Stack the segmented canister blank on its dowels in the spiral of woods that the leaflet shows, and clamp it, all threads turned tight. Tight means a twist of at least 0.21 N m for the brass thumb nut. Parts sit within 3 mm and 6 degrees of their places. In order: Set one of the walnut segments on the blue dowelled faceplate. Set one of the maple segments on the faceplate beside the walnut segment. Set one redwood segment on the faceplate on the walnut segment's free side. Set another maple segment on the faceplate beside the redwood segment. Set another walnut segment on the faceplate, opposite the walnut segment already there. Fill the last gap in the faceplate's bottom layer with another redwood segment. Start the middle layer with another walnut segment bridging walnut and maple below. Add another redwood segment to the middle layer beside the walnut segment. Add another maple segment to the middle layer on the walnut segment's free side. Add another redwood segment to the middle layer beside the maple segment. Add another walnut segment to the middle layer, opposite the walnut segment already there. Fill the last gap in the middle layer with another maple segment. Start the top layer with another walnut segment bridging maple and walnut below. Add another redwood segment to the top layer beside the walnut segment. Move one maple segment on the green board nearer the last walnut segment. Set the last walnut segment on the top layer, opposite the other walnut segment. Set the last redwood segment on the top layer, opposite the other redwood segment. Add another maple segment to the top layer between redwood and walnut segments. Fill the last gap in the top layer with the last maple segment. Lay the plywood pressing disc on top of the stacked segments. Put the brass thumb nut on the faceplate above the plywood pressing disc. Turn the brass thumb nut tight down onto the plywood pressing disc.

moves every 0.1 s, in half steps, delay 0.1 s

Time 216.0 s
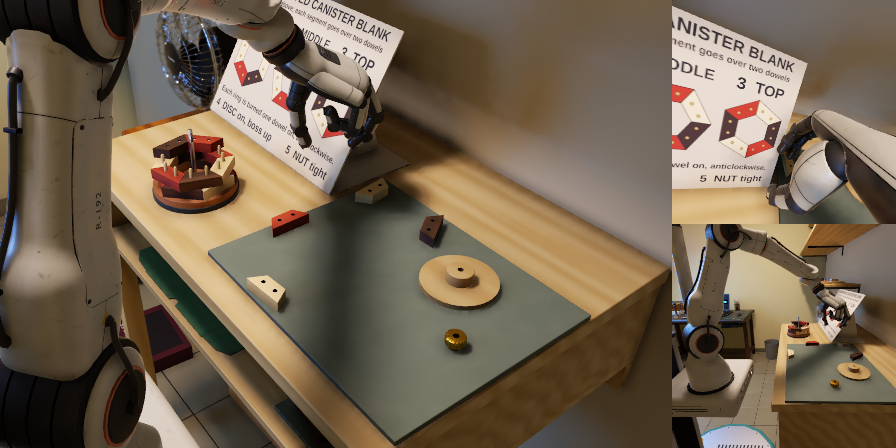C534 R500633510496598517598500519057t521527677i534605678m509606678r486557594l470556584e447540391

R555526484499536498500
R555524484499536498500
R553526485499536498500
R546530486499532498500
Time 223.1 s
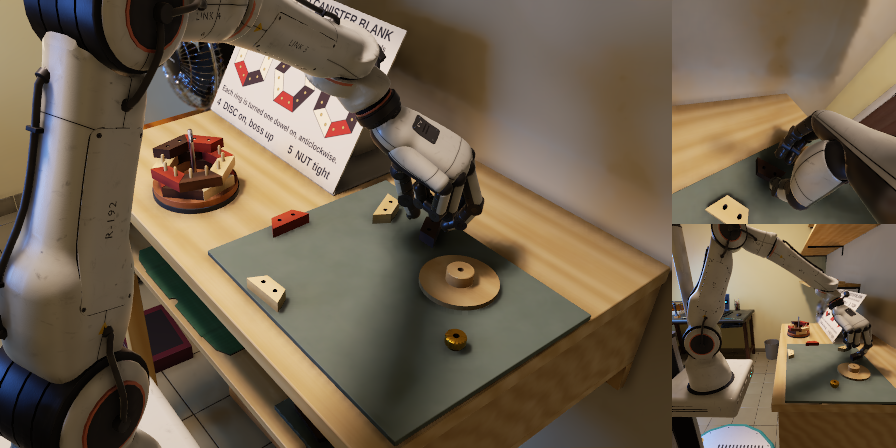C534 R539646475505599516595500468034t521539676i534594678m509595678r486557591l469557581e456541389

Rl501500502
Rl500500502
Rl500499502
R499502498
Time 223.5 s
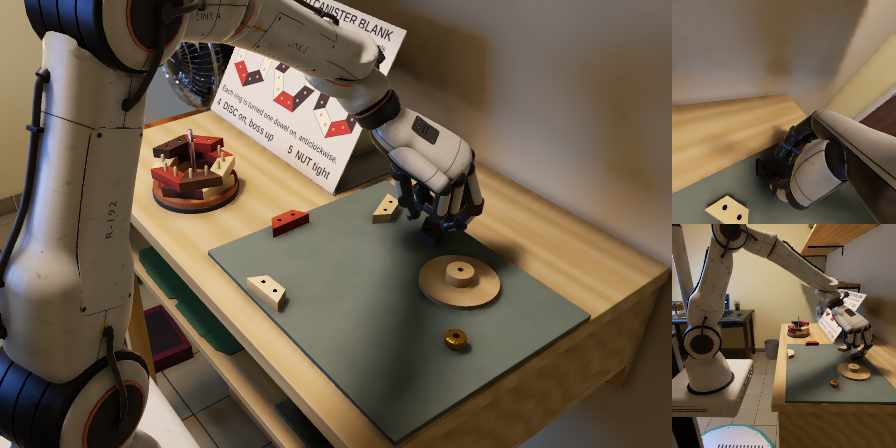C534 R538646475505599515595500468034t521539676i534594678m509595678r486557594l469557583e456541390

R496510498l501499501
R495520497501502502500
R497526497
R500524497t500504500i500496500m500496500
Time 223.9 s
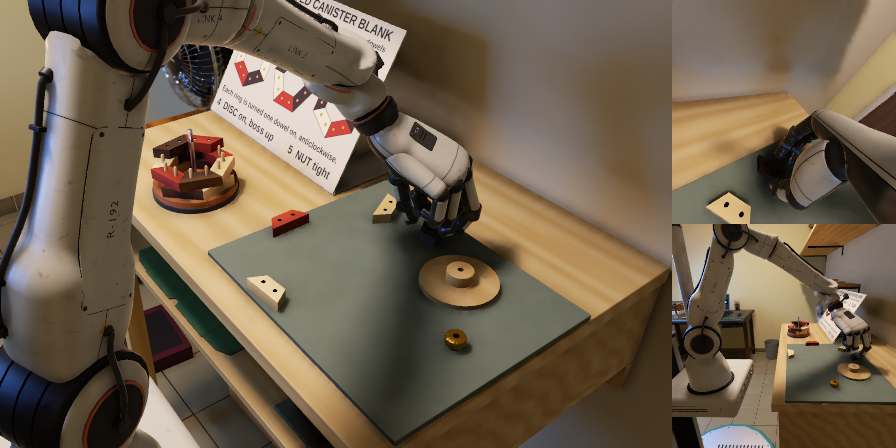C534 R538650476505599516594501467034t521539676i534594678m509595678r486557594l470555585e456541390

R500518497
R499510496t500504500i500496500m500496500
Rt500503500i500496500m500496500
R499498498t500503500m500496500
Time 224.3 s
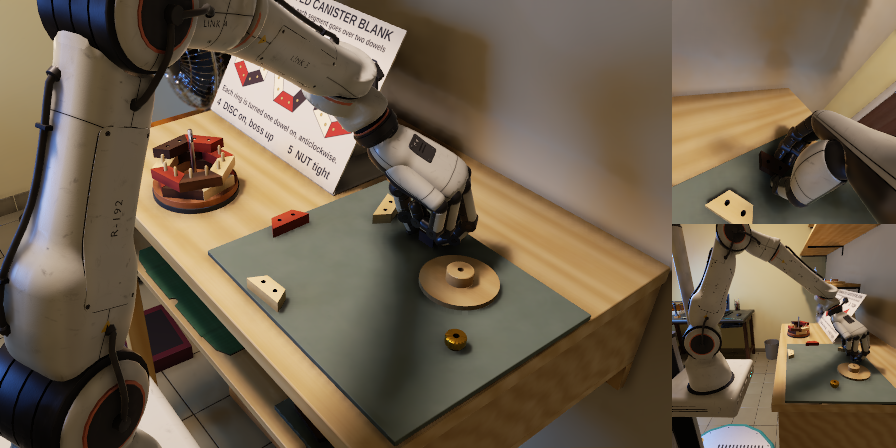C534 R538653475505599516594501467025t521543676i534589678m509589678r486557594l470555585e457542392

Rt500499500i500501500m500501500
Rt501505498i500499499m500499499r500500498l500500499
R499482498t501511497i499496499m500496498r500500496l501500496
R496456498t501513496i499493498m500494497r500500496
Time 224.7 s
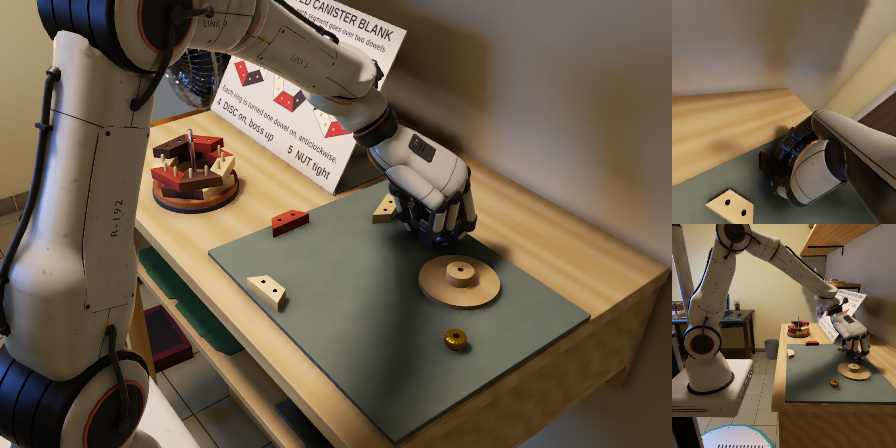C534 R538653475505599516594501467023t521545676i534589678m509589677r486557593l470555584e457542392

R479436503500502500500t501511497m500494498r500500496l501501496
R451432511500504500500t501511497i499493498r500500496l501501496
R426440519499508498500r500500496
R411456522499510498500m499494498r500501496l500501497
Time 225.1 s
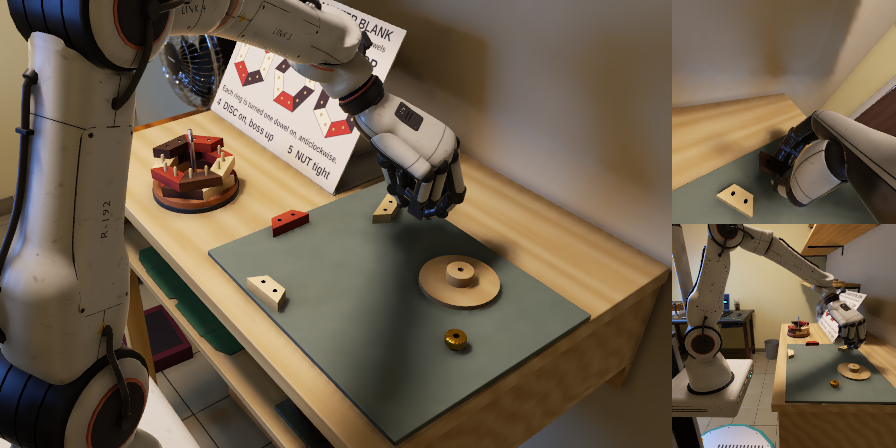C534 R531640477506599516594500465021t521546676i534588678m509588677r486557587l471556578e453540388

R403468523498510501500r499501496l500501497
R402470524500510503500
R400470526500510503500r499501496l500501497
R399472524498510501500
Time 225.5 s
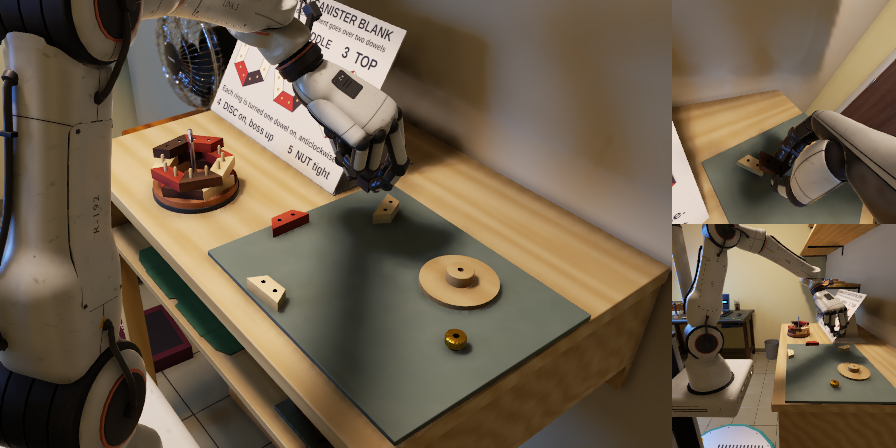C534 R510633483508599515590500457021t521545676i533588678m508588677r486558583l470558575e448539388

R400472526498510501500
R400472526500510503500r500502499l500501499
R400472526500510503500
R399474524500510503500
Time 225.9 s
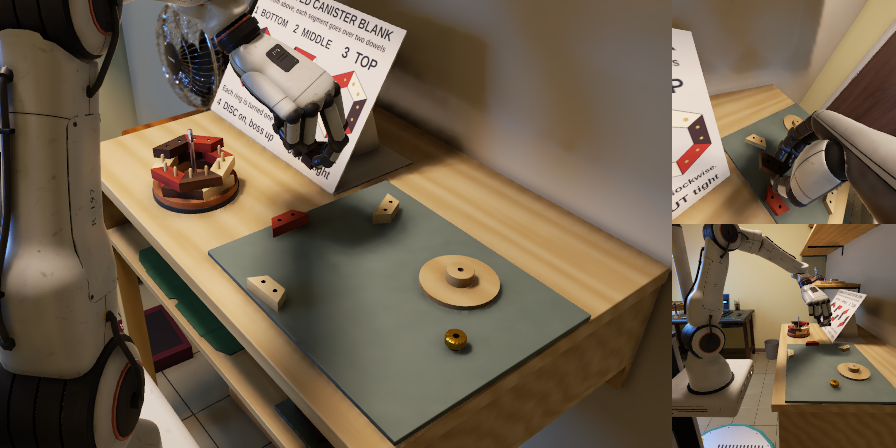C534 R486626490509599514586499449021t521545676i533588678m508588677r486560580l469559572e442541393

R398478525500510503500r500502499
R398484525500512503500
R396494527500512503500
R396500527500510500500
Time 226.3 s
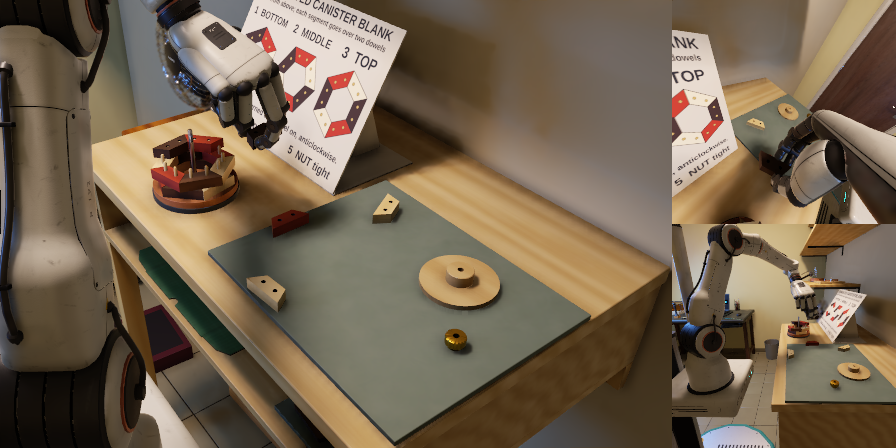C534 R466622495510599513582500443021t521545676i533588678m508588677r486561579l469559572e438543398

R409516523500508500500
R429540516500506503500
R455554510500504503500
R481552503
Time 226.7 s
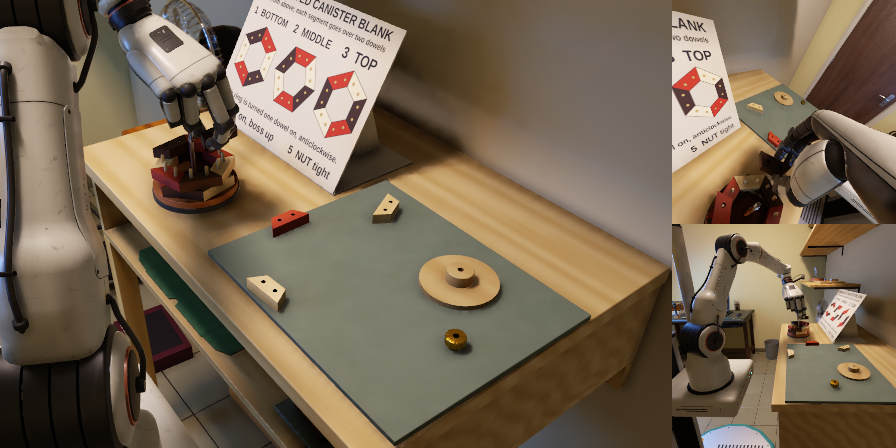C534 R448629500511599512578499438021t521545676i533588678m508588677r486561579l469559572e431549409

R497538500
R502518499
R502502499501500502500
R500498497
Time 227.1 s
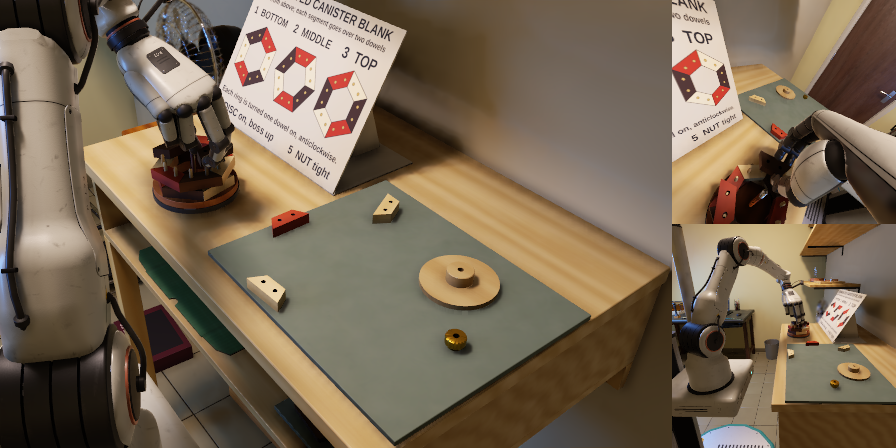C534 R447635500511599512578499438021t521545676i533588678m508588677r486561579l469559572e430550410

Rt500511497
R500500497
R499504498502500499500
R499506498
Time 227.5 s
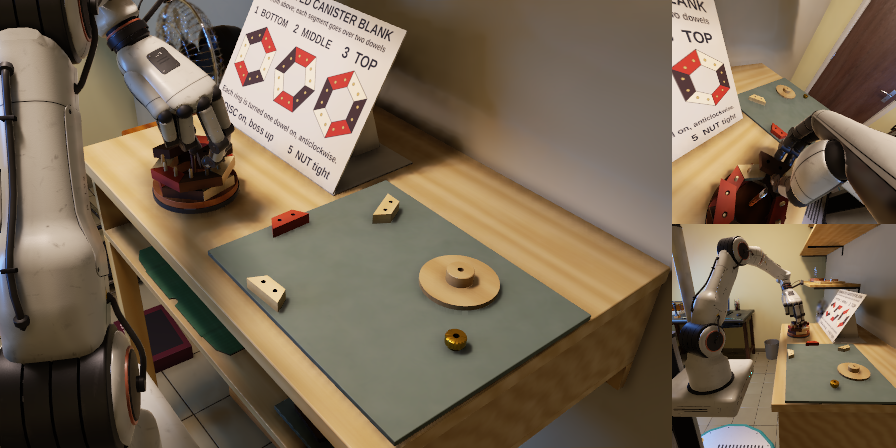C534 R447635500511599513578500437021t521545676i533588678m508588677r486561579l469559572e430550410

R499506498500500497500
R500506500
R500508500502500499500
R500508497
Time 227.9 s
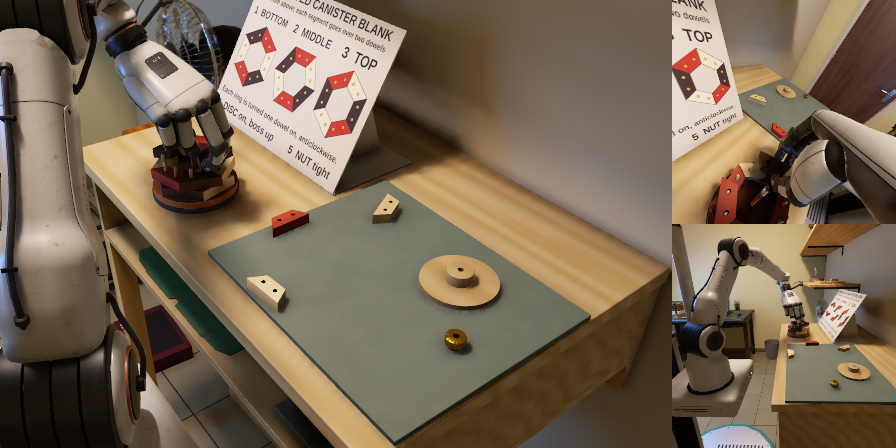C534 R447637501512598513578499437021t521545676i533588678m508588677r486561579l469559572e430550410

R500508497
R500508497
R500508497
R500508497
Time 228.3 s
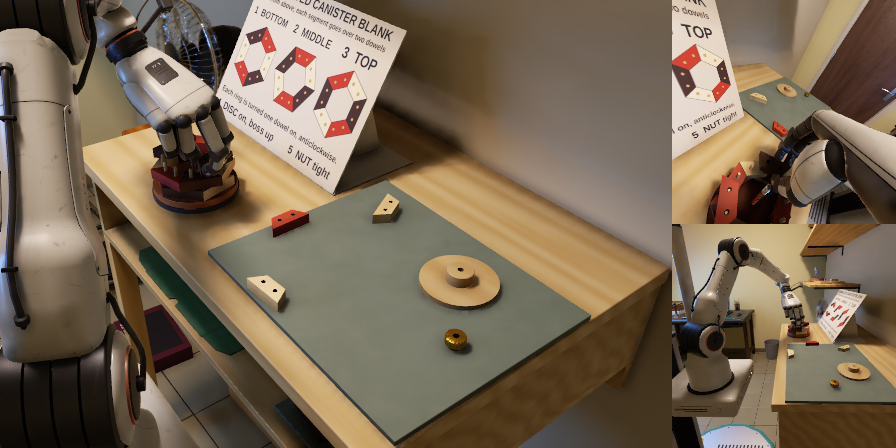C534 R447639500512598514578499437021t521545676i533588678m508588677r486561579l469559572e430550411

R502508496
R502508496
R502508496
R500506497
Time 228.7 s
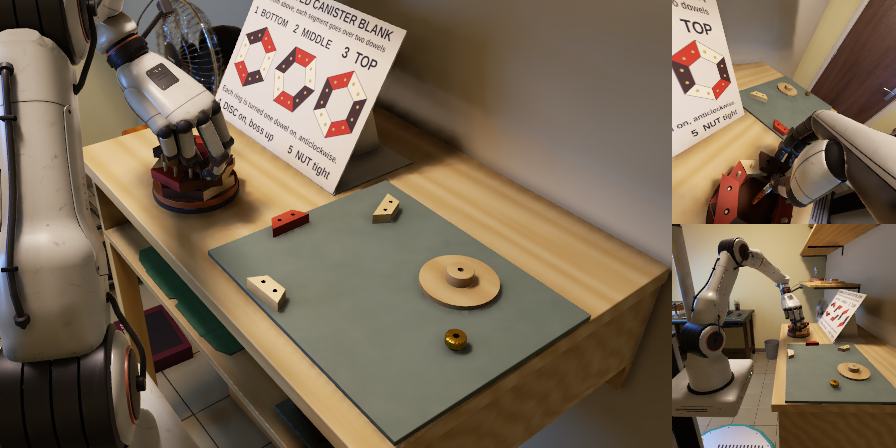C534 R447641500512598514578499438021t521545676i533588677m508588677r486561579l469559572e430551411

R500502497
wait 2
Rt500506499i500497499m500497499
R500498497t499500500i500499500m500499500
R500496497t500499500i500501500m500501500
R500490497t500499500i500502500m500502500
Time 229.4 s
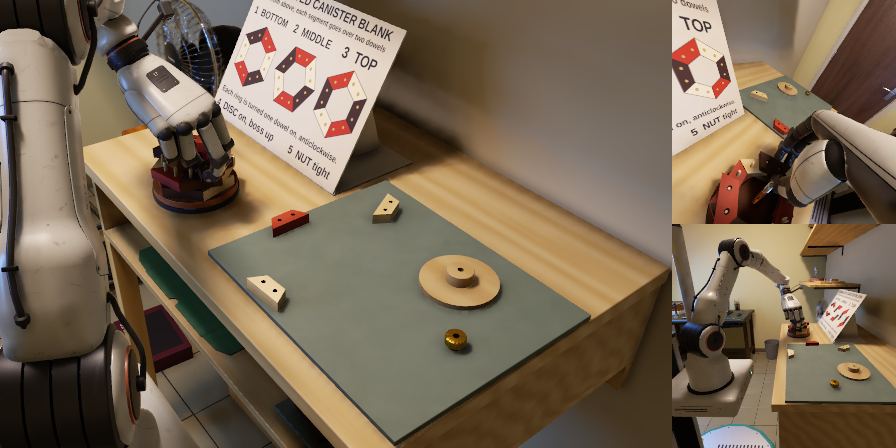C534 R447641500512598514578499437023t521544676i534588678m509588677r486561579l469559572e430551411

R500466497t500499500i500503500m500503500
R505440496t500498500i500503500m500503500
R518428487500502500500i500503500m500503500r500499502l500499502
R537436476500508500500t500498500i500503500m500503500r500496505l501498505
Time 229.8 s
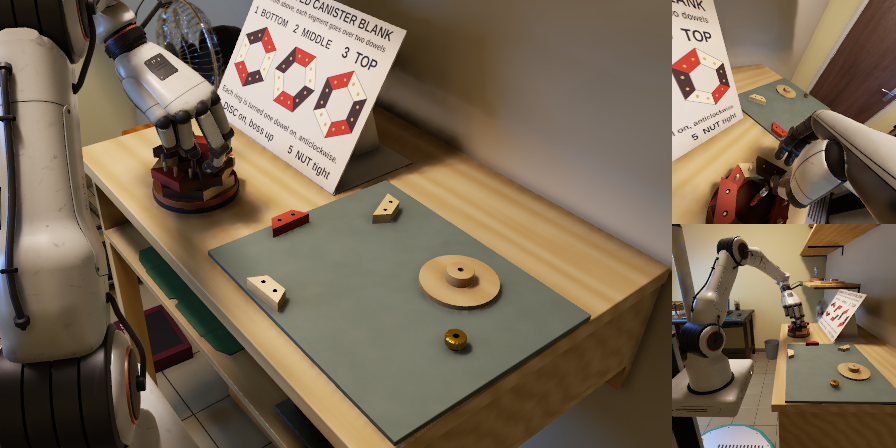C534 R448633500512598514578499437029t521542676i534591678m509592677r486561579l469559572e431548408

R562480462498512501500t501498500r500497509l502496506
R580524452498514501500r500499506l501498507
R587546448498516501500r500500504
R586548446500516500500r500500503l500501504
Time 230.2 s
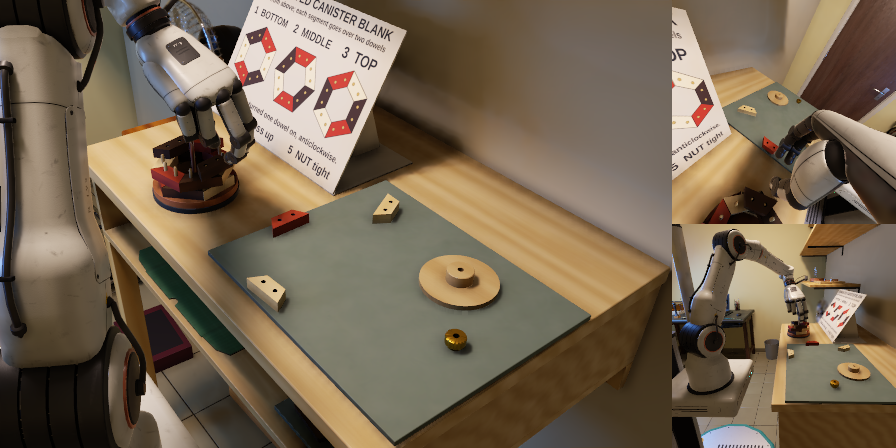C534 R462631491512599512572500431033t521540676i534594678m509594677r486558588l470556580e437545402

R577546452500514500500r500500503l500500503
R567546455500512500500r500500503
R545544469500510500500r500500503l501499502
R525542481r500499502
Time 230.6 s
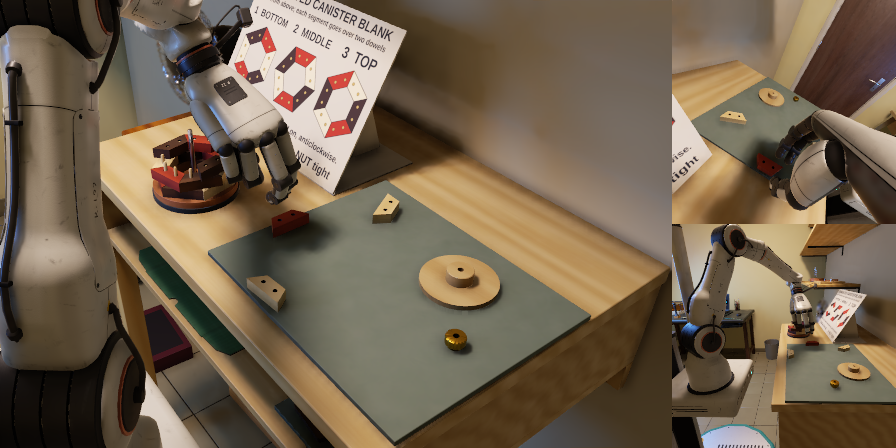C534 R477642481512599512565501424033t521539676i534594678m509594678r486558592l469556584e441543399

R511526491
R502506496499500498500
hold
R499498498
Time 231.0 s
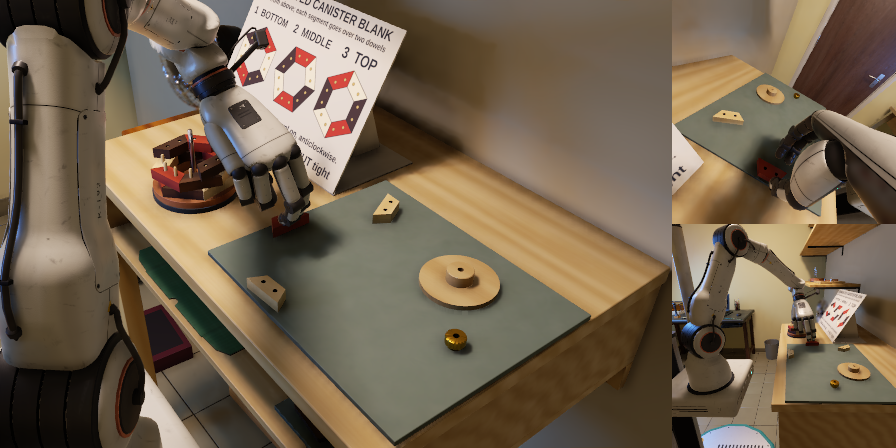C534 R479646480513599511564501423033t521539676i534594678m509594678r486557593l470555585e442544400

hold
R496508498500502500500
R495518497
R495524497
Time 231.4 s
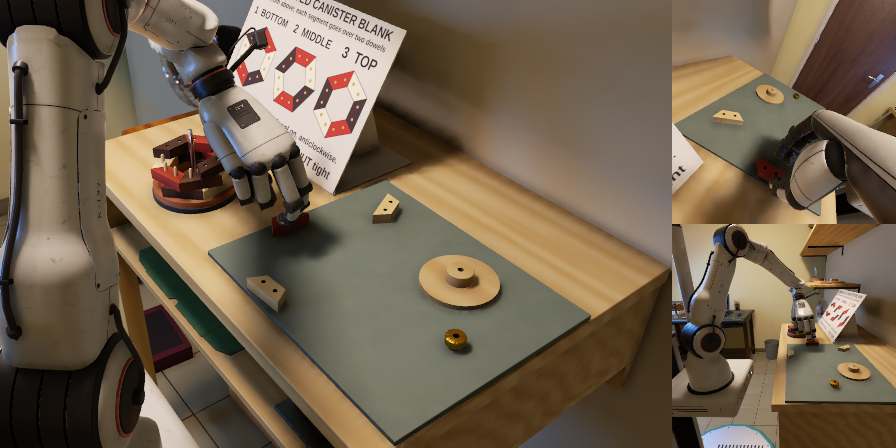C534 R479648480513599511563500422033t521539676i534594678m509594678r486557593l470555585e441544401

R497526497t500501500i500498500m500498500
R500522497t500503500i500496500m500496500
R502514499
R502504499t500503500i500496500m500496500
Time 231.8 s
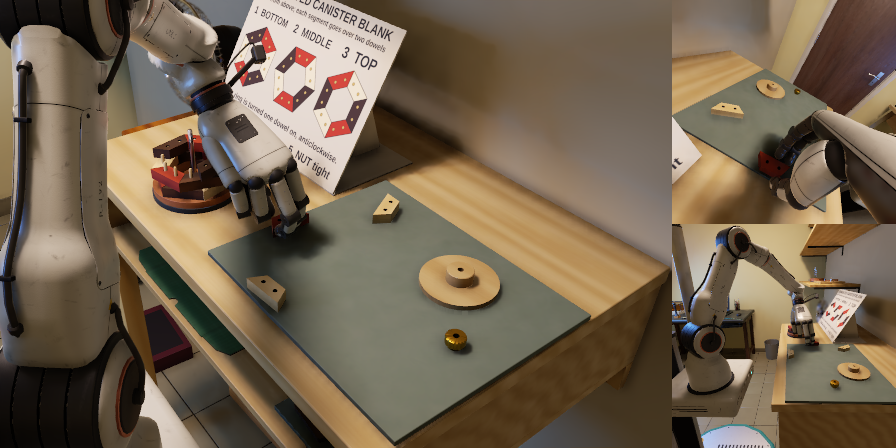C534 R478653480513599510563500422029t522541676i534591678m509591678r486557593l470555585e441545403

R500500497t500503500i500496500m500496500
hold
Rt500501500i499500500m501500500
Rt500506498i499498499m500498499r500501498l500501497
Rt501512497i499495498m500495498r500500496l501500496
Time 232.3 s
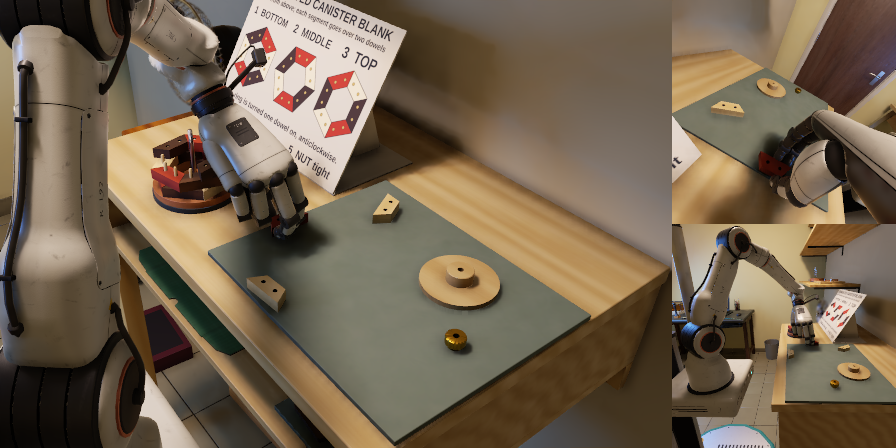C534 R478654480513599511563500422024t522543676i533588678m509588678r486557593l470555585e441545403

Rt501513496i500494498m499494497r500500496l501501496
Ri499493498m500493497r499500496l501501496
Rt501512497r499500496l501501496
Rm500494498r500501496
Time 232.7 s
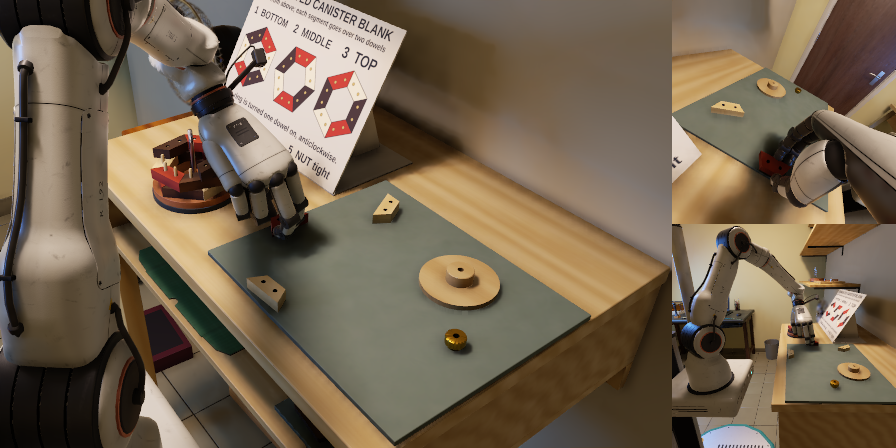C534 R478654480513599511563500422021t522545676i533588677m509587677r486557589l470556580e441545403

Rr500501496l500501497
R502494499r500501496l500501497
R502472499
R500446497r500501497l500501497
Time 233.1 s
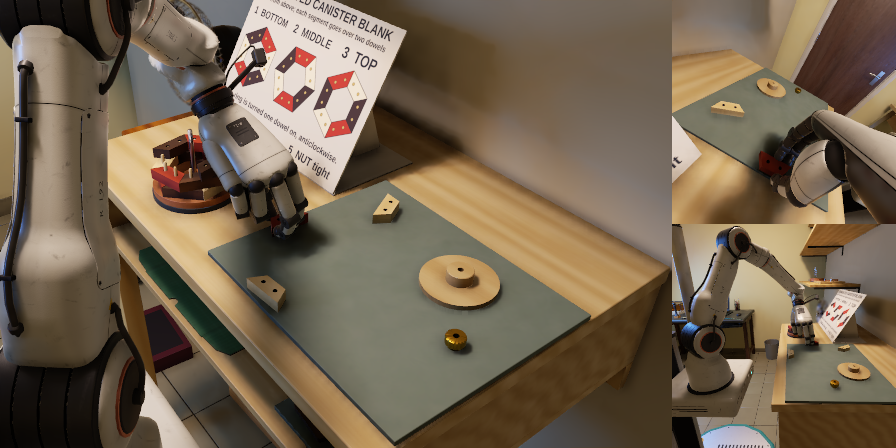C534 R478653480513599510563500422021t522545676i533587677m509587677r486558583l470558575e441545402

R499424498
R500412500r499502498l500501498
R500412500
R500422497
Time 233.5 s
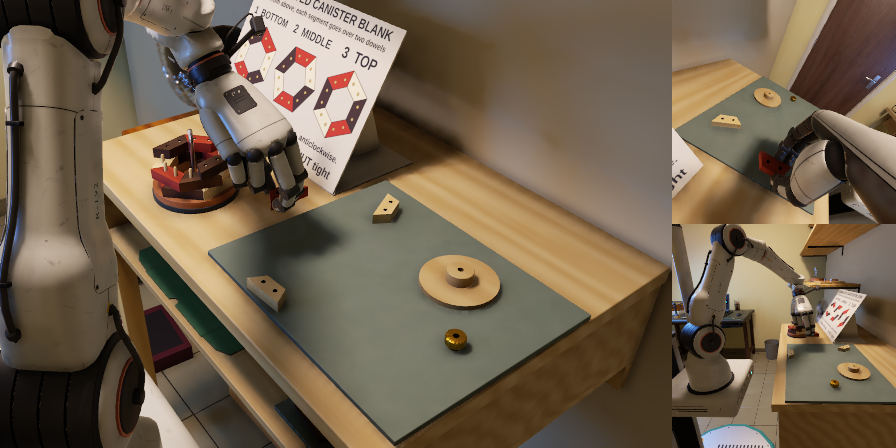C534 R478638480513599511563500423021t522545676i533587677m509587677r486559580l469559573e441543398

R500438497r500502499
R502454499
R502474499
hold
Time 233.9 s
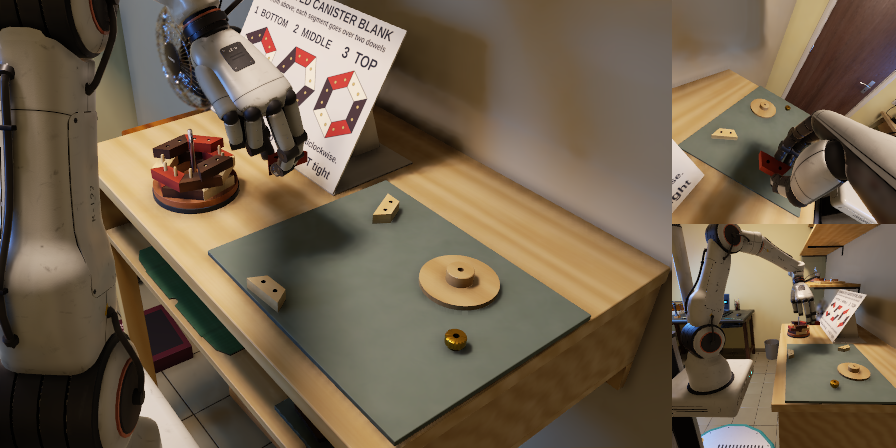C534 R478624480513599511563501423021t522545676i533587677m509587677r486561579l469559572e441541394

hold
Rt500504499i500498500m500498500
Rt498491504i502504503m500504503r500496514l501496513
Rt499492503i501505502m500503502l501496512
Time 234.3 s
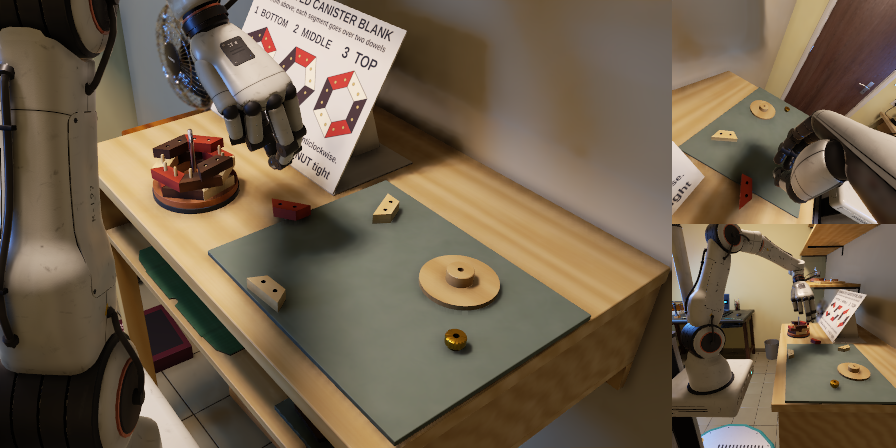C534 R478624480513599511563500422003t523557673i532581676m509581676r486561580l469559573e441541394

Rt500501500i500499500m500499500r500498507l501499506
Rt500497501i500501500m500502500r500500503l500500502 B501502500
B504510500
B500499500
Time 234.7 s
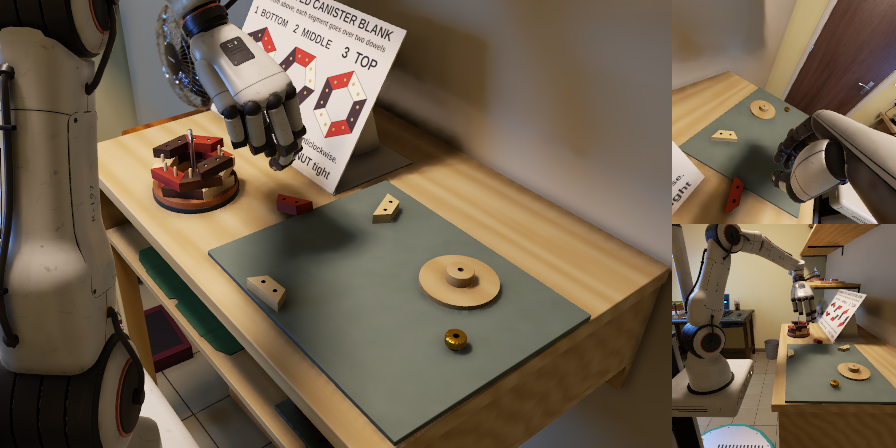C534 R478623480513599511563500422010t522552675i533583677m509583677r486557592l470556583e441541395

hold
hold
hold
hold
